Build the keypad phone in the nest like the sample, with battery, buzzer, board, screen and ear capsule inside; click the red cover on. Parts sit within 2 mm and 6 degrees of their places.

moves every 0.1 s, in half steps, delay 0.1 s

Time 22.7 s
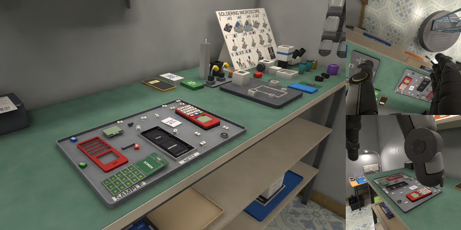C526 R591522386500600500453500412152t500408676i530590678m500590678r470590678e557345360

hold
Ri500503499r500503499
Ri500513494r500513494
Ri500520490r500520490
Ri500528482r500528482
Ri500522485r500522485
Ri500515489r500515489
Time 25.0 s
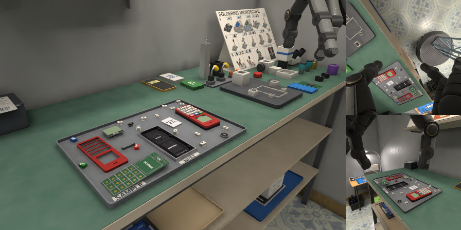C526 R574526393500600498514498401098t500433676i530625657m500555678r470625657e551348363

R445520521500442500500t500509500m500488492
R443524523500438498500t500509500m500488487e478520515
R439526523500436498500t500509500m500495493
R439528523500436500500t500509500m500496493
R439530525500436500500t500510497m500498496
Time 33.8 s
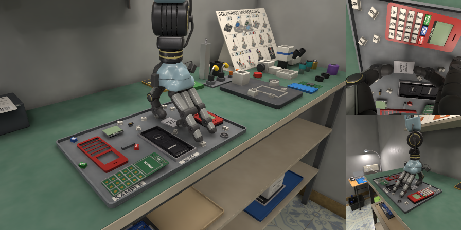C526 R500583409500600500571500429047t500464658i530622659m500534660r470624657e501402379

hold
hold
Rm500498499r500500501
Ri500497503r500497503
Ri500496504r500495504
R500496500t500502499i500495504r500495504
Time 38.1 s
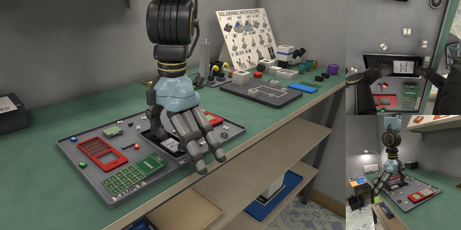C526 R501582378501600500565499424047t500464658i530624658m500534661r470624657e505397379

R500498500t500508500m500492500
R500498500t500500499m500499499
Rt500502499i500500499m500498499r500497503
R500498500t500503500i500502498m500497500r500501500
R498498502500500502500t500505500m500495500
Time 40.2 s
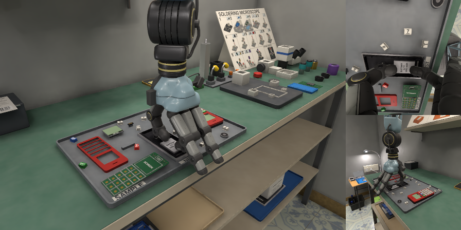C526 R501582378500600500565500424028t500473657i530618663m500525659r470625656e506397380

R500510500t500500501
R500510500m500501502
Ri500505495m500500501r500498502
R500506500i500504497r500496503
R500500500t500500501i500503497
R500492500i500503498r500497502
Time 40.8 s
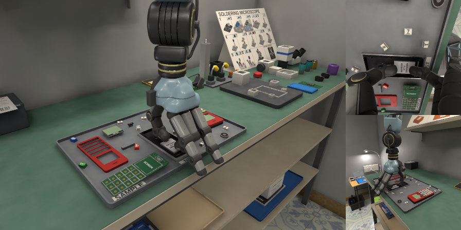C526 R501583378500600500565500424027t500474657i530619662m500524659r470622659e506398380

R500488500r500497502
R500490498i500505496m500501501r500504497
R500496498i500505496
hold
hold
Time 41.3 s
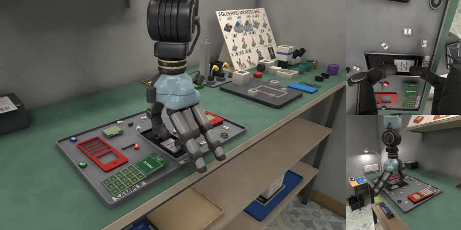C526 R501581378500600500565500424027t500473658i530623658m500524660r470624657e506396380

hold
R500494500t500504500m500497500
R502488500500498500500t500501500i500499501m500498500r500499501
R508482503500492500500i500497503r500498502
R517478506500484500500t500502500i500500499m500498500r500500499
R537476515500464500500t500500499i500500499r500499500
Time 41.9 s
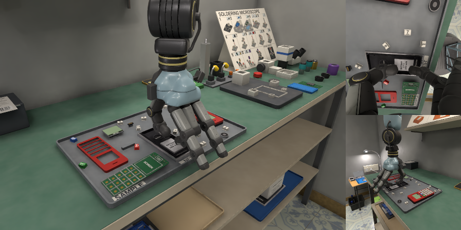C526 R502579378500600500567500426024t500475658i530624658m500522660r470624657e507394379

R556480521500442500500t500501500i500499500r500499501
R570486525500430500500t500502500i500503497r500503497
R575492525500426500500t500501500i500504496m500499499r500504497
R577498528500424500500t500501500i500506494m500499500r500504496
R575504527500424500500r500504496
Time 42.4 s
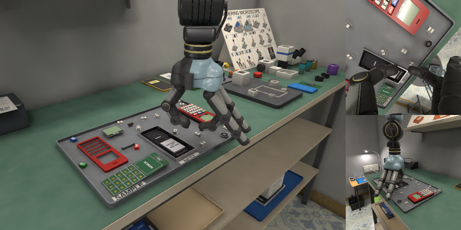C526 R517574384500600500596500470021t500477657i530619662m500521660r470621660e518389381

R572512525500428500500r500502498
R564516522500436498500
R544520516500456498500
R523522509500476500500
R510518503500490500500
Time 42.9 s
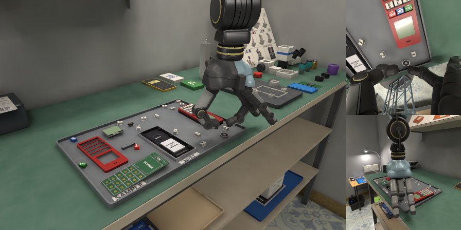C526 R534577390500600500595500531020t500477657i530619662m500520660r470625657e533392383

R504512502m500501500
R500508500
R498504498
hold
hold
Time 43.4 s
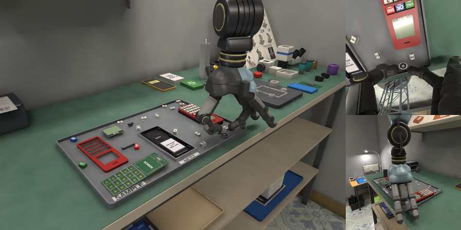C526 R535581391500600500593500536021t500477657i530619662m500521660r470624657e534396383

hold
R500500500
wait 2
R500506500
R500512500
R500512500
R500508500t500502500m500498500
R500504500t500505500m500495500
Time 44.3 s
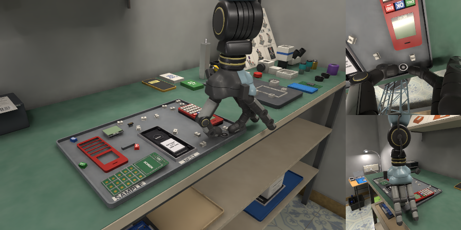C526 R535583391500600499594500535021t500477657i530619662m500521660r470624657e534398384

hold
Rt500501500m500499500
Ri500505496m500499499r500498502
Ri500504497m500498499r500496503
Ri500502498r500495504
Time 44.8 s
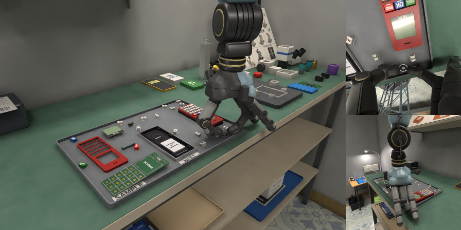C526 R535583391500600500594500535015t500480658i530619662m500518660r470624657e534398384

Rt500501500m500499500
Rr500498502
R500496500i500497502r500498502
R498488500
R492476499500504500500m500499499
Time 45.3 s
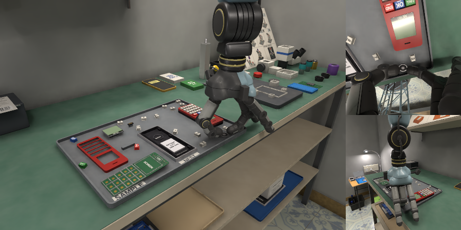C526 R535583391500600500594500535014t500480658i530620660m500517660r470619662e534398384

R478464497500510500500
R452464496500524500500
R428470497500538498500
R412478495500546498500
R404488494500548498500
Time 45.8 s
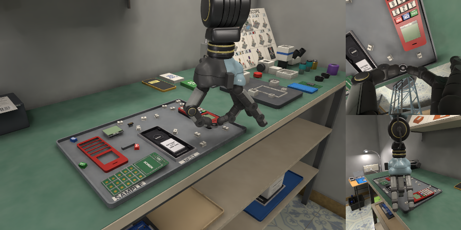C526 R526575390501600500598499518014t500480658i530618662m500517660r470618663e525390382

R404498494500548498500
R406506495500548498500
R410514495498546498500
R418518496498540498500
R442522497500528498500
